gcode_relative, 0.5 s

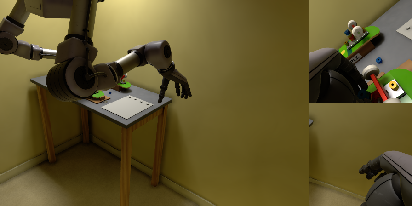R 307 -330 1006, 0 0 -100, 100 0 0, 96, tips 15 -12 123, 26 105 124, 5 106 125, -16 106 122, -40 102 103. L 243 306 876, 0 1 -100, -97 -23 0, 13, tips 15 -31 124, 22 -61 126, 5 -58 126, -11 -40 66, -27 -38 59. Base. Camera -280 -875 1348, 61 67 -43, 76 -64 8

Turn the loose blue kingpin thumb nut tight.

T2 G91 G1 X-1.6 Y0.4 Z-0.4 A-0.2 B0.1 C-61.7 S0.0
T2 M100 (thumb) 1.2 -12.8 -3.2
T2 M100 (index) -1.3 6.9 -2.3
T2 M100 (middle) 0.0 3.0 -1.7
T2 M100 (ring) 0.0 0.0 -5.0
T2 M100 (little) 0.3 0.1 -3.2
